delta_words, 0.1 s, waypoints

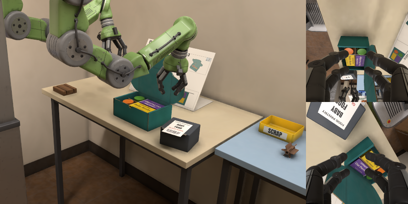R 86 435 1227, -15 97 21, -98 -12 -16, 34, tips 18 -26 147, 18 24 147, -18 24 147, -18 -23 147. L -146 396 1497, 30 91 -30, 69 1 73, 35, tips 18 26 147, 18 -24 147, -18 -24 147, -18 24 147. Base. Camera 1427, 2 37 93, 100 -5 0

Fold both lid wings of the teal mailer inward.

R right 24 up 19 near 10 tipaway 3 ccw 11 close 3t500501500i500498500m500500500r500500500 L right 16 up 3 away 9 tipaway 0 close 11t500498499i500507498m500506498r500494498 B501500500
